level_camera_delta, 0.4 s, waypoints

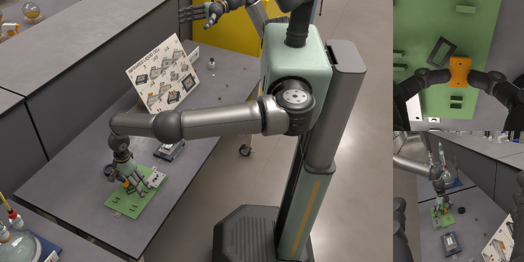R -9 651 1375, -72 7 -69, -69 5 72, 126, tips 0 -75 145, 23 74 147, 0 74 147, -23 74 147. L -271 1117 912, 1 100 0, -89 1 46, 17, tips 0 19 129, 23 -84 142, 0 -16 131, -23 -89 140. Base. Camera 1146, 0 67 74, 100 0 0

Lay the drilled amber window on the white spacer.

R500500500500500500500 L519462525500500500486t500497499i500500500m500504498r500497498 B499500500
